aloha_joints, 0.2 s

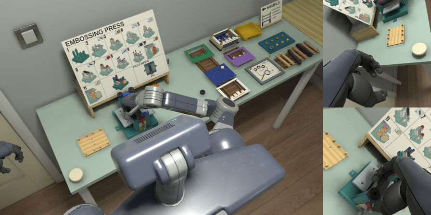R joints 42 66 -71 111 46 -88 42, 489 -115 144, 0 0 -100, 97 26 0, 34, tips 6 20 124, 23 69 126, 6 69 125, -10 40 66, -21 39 59. L joints 72 85 -71 78 112 -85 -53, 482 355 203, 0 0 -100, -50 87 0, 33, tips 15 -23 124, 24 -71 126, 6 -71 126, -10 -40 66, -22 -39 59. Torso joints 529. Base. Camera -151 131 1124, 50 -30 -81, -52 -86 0
[1.265, 1.490, -1.245, 1.365, 1.948, -1.487, -0.924, 0.34, 0.015, -0.023, 0.124, 0.024, -0.071, 0.126, 0.006, -0.071, 0.126, -0.010, -0.040, 0.066, -0.022, -0.039, 0.059, 0.726, 1.145, -1.246, 1.945, 0.800, -1.534, 0.725, 0.35, 0.006, 0.020, 0.124, 0.023, 0.069, 0.126, 0.006, 0.069, 0.125, -0.010, 0.040, 0.066, -0.021, 0.039, 0.059, 0.529, 0.000, 0.000, 0.000]

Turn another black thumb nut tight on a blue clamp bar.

[1.260, 1.492, -1.245, 1.361, 1.948, -1.488, -0.924, 0.35, 0.015, -0.023, 0.124, 0.025, -0.071, 0.125, 0.006, -0.071, 0.126, -0.010, -0.040, 0.066, -0.021, -0.039, 0.059, 0.668, 1.168, -1.250, 1.892, 0.795, -1.516, 0.745, 0.37, 0.015, 0.018, 0.125, 0.023, 0.069, 0.126, 0.006, 0.069, 0.125, -0.010, 0.040, 0.066, -0.021, 0.039, 0.059, 0.528, 0.000, 0.000, 0.001]
